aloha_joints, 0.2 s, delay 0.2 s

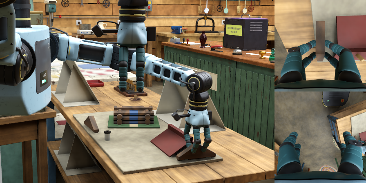R joints -8 132 29 115 -45 86 128, 377 -258 348, 0 0 -100, 0 100 0, 112, tips 19 -66 131, 19 66 131, -19 66 131, -19 -66 131. L joints 81 16 -95 53 -93 79 146, 592 123 55, 0 1 -100, -30 95 1, 16, tips 19 16 130, 19 -16 131, -19 -16 131, -19 16 130. Torso joints 672. Base. Camera 384 -1210 516, 1 98 -20, 100 0 1
[1.417, 0.278, -1.658, 0.933, -1.618, 1.381, 2.544, 0.15, 0.019, 0.016, 0.130, 0.019, -0.016, 0.131, -0.019, -0.016, 0.131, -0.019, 0.016, 0.130, -0.137, 2.306, 0.514, 2.013, -0.787, 1.504, 2.235, 1.00, 0.019, -0.066, 0.131, 0.019, 0.066, 0.131, -0.019, 0.066, 0.131, -0.019, -0.066, 0.131, 0.672, 0.000, 0.000, 0.000]

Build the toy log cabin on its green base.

[1.541, 0.408, -1.620, 1.137, -1.582, 1.511, 2.481, 0.00, 0.019, -0.008, 0.118, 0.019, 0.022, 0.105, -0.019, 0.022, 0.105, -0.019, -0.021, 0.106, -0.136, 2.306, 0.515, 2.014, -0.786, 1.505, 2.236, 1.00, 0.019, -0.066, 0.131, 0.019, 0.066, 0.131, -0.019, 0.066, 0.131, -0.019, -0.066, 0.131, 0.672, 0.000, 0.000, 0.000]
